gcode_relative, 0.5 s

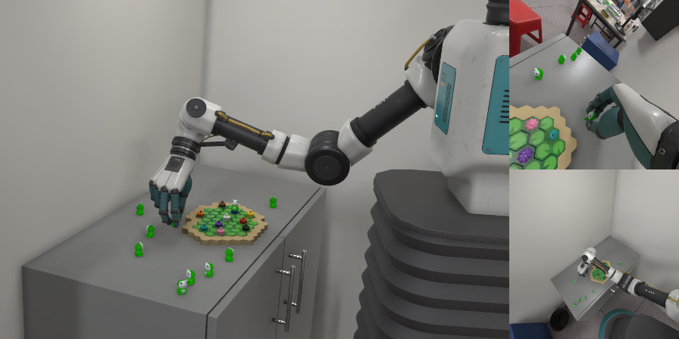R 552 -254 52, 1 -1 -100, 33 94 0, 9, tips 14 32 124, 24 57 126, 6 55 125, -9 40 60, -21 39 54. Base. Camera 390 1076 607, 0 -95 -31, -100 -2 7

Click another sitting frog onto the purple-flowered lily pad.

G91 G1 X-81.0 Y-57.9 Z0.2 A0.0 B0.0 C0.0 S0.0
M100 (thumb) 0.1 1.2 -0.1
M100 (middle) 0.2 -1.6 0.2
M100 (ring) 0.0 0.8 -1.5
M100 (little) -1.0 1.6 -2.6
